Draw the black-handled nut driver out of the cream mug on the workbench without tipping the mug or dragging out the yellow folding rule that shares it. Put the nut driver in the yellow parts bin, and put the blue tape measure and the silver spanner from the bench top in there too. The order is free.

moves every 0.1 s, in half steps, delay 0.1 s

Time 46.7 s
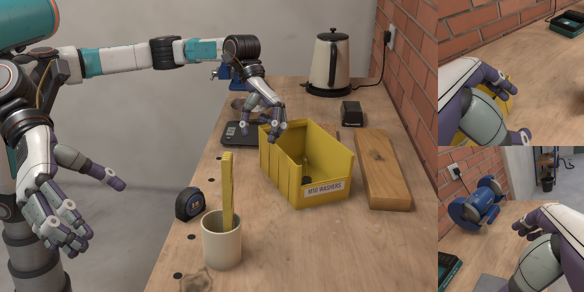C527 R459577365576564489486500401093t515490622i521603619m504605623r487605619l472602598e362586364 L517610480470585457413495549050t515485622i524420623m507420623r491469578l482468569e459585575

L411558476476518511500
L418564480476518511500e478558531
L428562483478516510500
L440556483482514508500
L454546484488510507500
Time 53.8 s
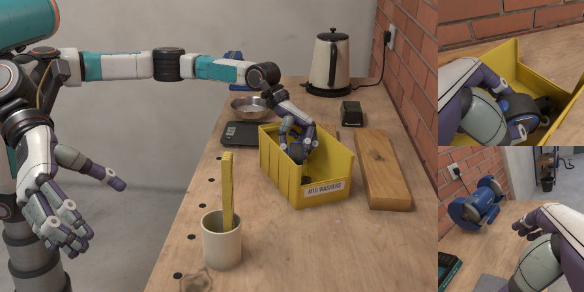C527 R459577365576564489486500401093t515490622i521603619m504605623r487605619l472602598e362586364 L545629490486584447402494516027t515477622i524436623m506436623r492471564l483469557e460592569

L500526500
L498520501
L498510501
hold
hold
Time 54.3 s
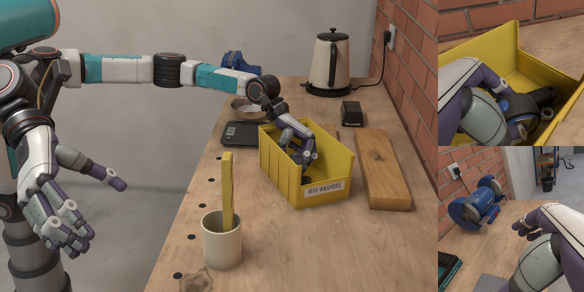C527 R460577365576564489486500401093t515490622i521603619m504605623r487605619l472602598e362586364 L545637491486584447402494516027t515477622i524436623m506436623r492471564l483469557e460595568

L500496500
L499498498
L499496498
hold
Lt501487497i499506499m500505498r500500499l501500500
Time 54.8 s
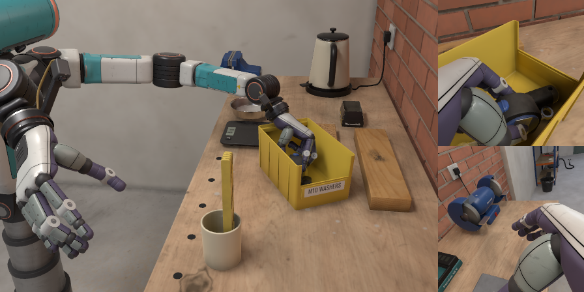C527 R459577365576564489486500401093t515490622i521603619m504605623r487605619l472602598e362586364 L545636490486584447402494516027t515477622i524436623m506436623r492471564l483469557e460595568

L498494501t500499500i500499500m500499500r500499500l499500500
L497492502t500501500r499500500l500500501
L499492503i500499500r499500500l500500501
L499492503t501500500i500499500m500499500r500501500l501500500
L498494501t501501500
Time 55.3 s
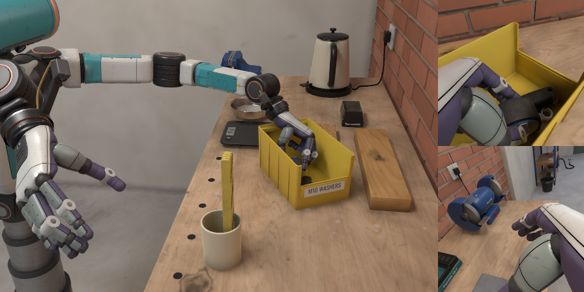C527 R459577365576564489486500401093t515490622i521603619m504605623r487605619l472602598e362586364 L545635490486584447402494516030t515480622i524434623m507434623r492471565l482469557e460595568

L498484501t501504500i500495500m500495500l501500501
L500466500t500506500i500489500m500491500r500500504l500500502
L499448503499498498500t500508500i500487500m500488500r499498509l500500508
L497440506497492499500t500509500i500487499m500488500l500500506
L491432512495486498500i500491499m500490500r499498508l500499509
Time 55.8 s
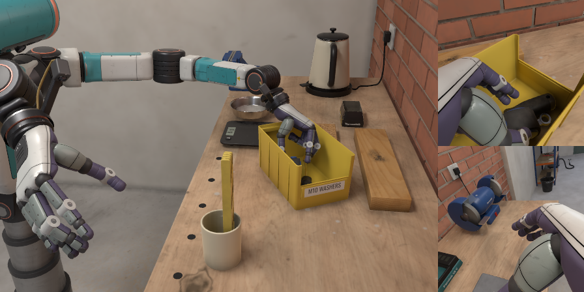C527 R459577365576564489486500401093t515490622i521603619m504605623r487605619l472602598e362586364 L545628491487584447401494516045t515485622i524424624m507425623r492471569l483469560e460592569

L484422516495484498500t500503500
L470416517494480497500t499500500r500499503l500499506
L454412517494478497500t500498500r500499502l500499502
R498498501 L439414514494476497500l500499502
L433416512493476495500l500499502
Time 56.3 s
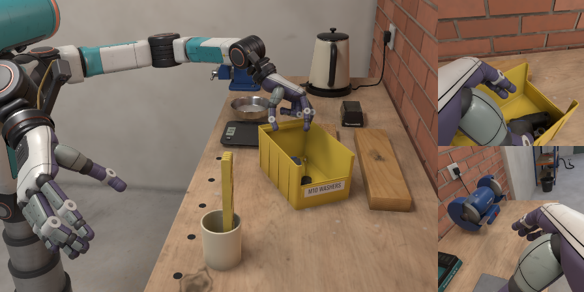C527 R459577364576564489486500401093t515490622i521603619m504605623r487605619l472602598e361586364 L539608494498581441400497499060t515490622i524416623m507415623r491469578l482468569e457582580

R500500500 L437426510494478497500
R500500500 L443430513495478498500
L451438514495482498500l500500501e483468523
L463452512495486498500e485476518
R501500502 L478472506497492499500e491486509
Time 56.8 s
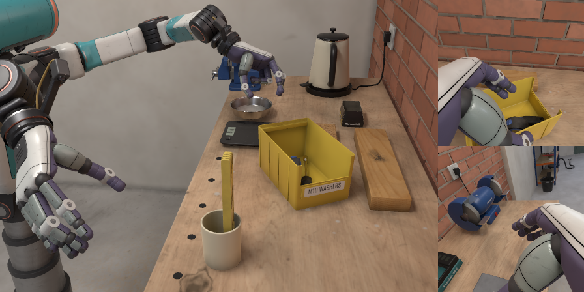C527 R459577365576564489486500401093t515490622i521603619m504605623r487605619l472602598e362586364 L523587498514577438402500478059t515489622i524416623m507415623r491468579l482468570e450573591

L491488500e498494501
R497498499 Le501496497
L499500498
hold
R500498500
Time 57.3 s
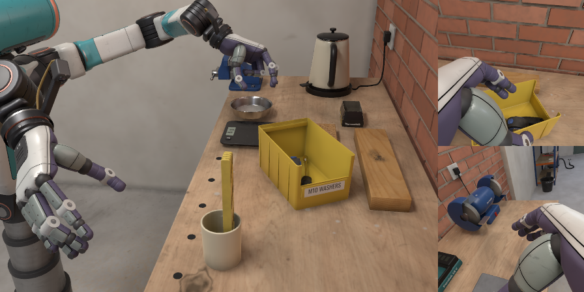C527 R459577365576564489486500401093t515490622i521603619m504605623r487605619l472602598e362587364 L521584499517576437403500475059t515489622i524416623m507415623r491468579l482468570e449571592

hold
hold
hold
hold
hold
hold
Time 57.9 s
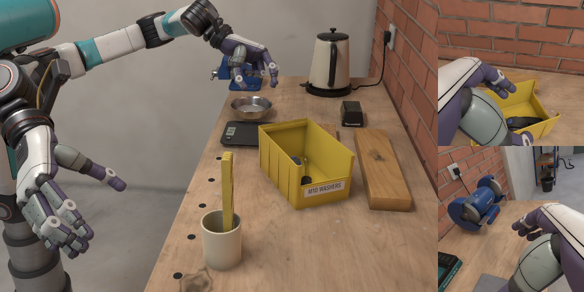C527 R459577365576564489486500401093t515490622i521603619m504605623r487605619l472602598e362587364 L521584498516576437403500475059t515489622i524416623m507415623r491468579l482468570e449571592

hold
L500498500
L502500499
hold
hold
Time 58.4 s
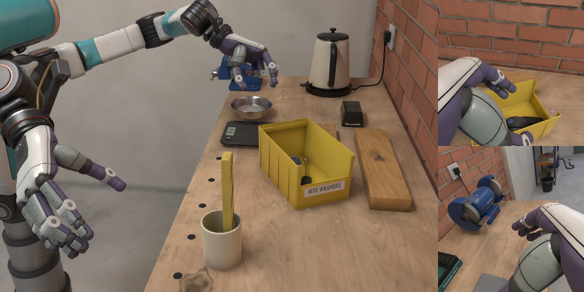C527 R459577365576564489486500401093t515490622i521603619m504605623r487605619l472602598e362587364 L521584499516576437403500475059t515489622i524416623m507415623r491468579l482468570e449571592

hold
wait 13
L497498502
R498498501
L500500500
R504500503 L501500502
done
